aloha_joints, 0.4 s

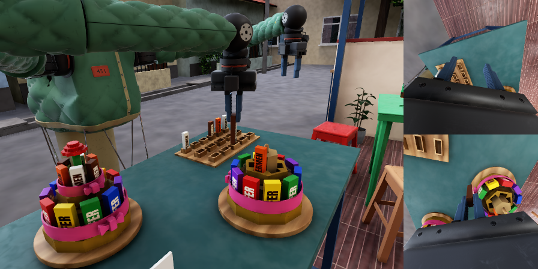R joints 98 34 -95 105 -84 87 -39, 750 -50 206, 0 0 -100, 94 34 0, 13. L joints 97 64 -86 104 -85 98 -82, 749 424 266, 0 0 -100, 85 -53 0, 62. Torso joints 624. Base. Camera 1057 -616 391, -56 76 -34, 81 58 -4
[1.686, 1.121, -1.509, 1.819, -1.489, 1.710, -1.428, 0.57, 1.719, 0.587, -1.667, 1.825, -1.461, 1.520, -0.685, 0.12, 0.624, 0.000, 0.000, 0.000]

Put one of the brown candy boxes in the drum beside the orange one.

[1.684, 1.122, -1.510, 1.820, -1.490, 1.707, -1.429, 0.57, 1.729, 0.612, -1.666, 1.694, -1.450, 1.550, -0.925, 0.07, 0.626, 0.000, 0.000, 0.000]
